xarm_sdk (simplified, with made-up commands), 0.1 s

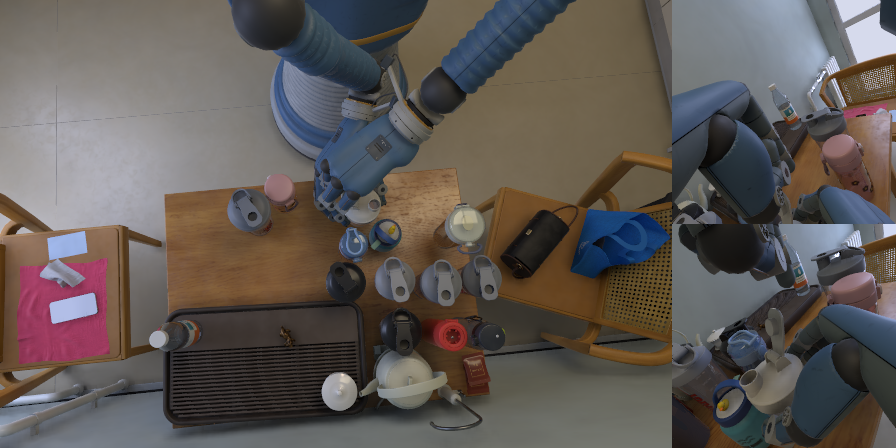R 656 -36 92, 77 31 -56, 37 -93 0, 77, tips 27 21 198, 37 123 200, 7 123 200, -22 123 194. L 636 -107 243, 16 -33 -93, -57 74 -36, 0, tips 37 -70 129, 32 -77 198, 10 -70 119, -18 -64 107. Camera 884 -137 1205, -17 3 -98, 10 99 2
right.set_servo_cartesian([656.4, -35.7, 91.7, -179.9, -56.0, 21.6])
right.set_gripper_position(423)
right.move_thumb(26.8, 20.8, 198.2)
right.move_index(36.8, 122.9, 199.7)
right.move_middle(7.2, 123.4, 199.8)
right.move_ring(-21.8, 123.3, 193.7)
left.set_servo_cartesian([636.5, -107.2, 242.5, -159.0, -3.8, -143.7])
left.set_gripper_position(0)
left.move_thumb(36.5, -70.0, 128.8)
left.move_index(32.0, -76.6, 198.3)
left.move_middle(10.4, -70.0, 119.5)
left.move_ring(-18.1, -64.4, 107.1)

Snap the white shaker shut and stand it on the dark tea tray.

right.set_servo_cartesian([656.5, -34.9, 91.7, -179.8, -56.0, 21.6])
right.set_gripper_position(334)
right.move_thumb(26.8, 34.7, 197.2)
right.move_index(36.8, 117.9, 198.7)
right.move_middle(7.2, 121.4, 198.8)
right.move_ring(-21.8, 118.9, 193.7)
left.set_servo_cartesian([638.8, -100.6, 217.9, -158.6, -3.7, -143.6])
left.move_thumb(36.6, -71.0, 128.5)
left.move_index(31.9, -76.6, 199.0)
left.move_middle(10.4, -69.5, 119.4)
left.move_ring(-18.1, -64.4, 107.0)
